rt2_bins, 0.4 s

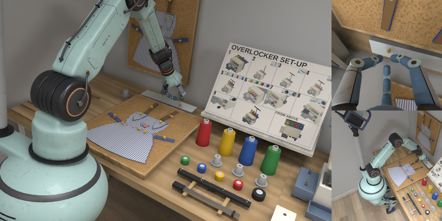R 601 -58 57, 43 -24 -87, 41 91 -6, 21, tips 0 -19 146, 16 9 146, -16 10 146. Base. Camera -525 -574 668, 78 40 -49, 50 -86 9

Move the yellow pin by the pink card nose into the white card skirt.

0 130 127 126 158 140 83 217 128 128 128 128 128 128 128 128 128 128 128 128
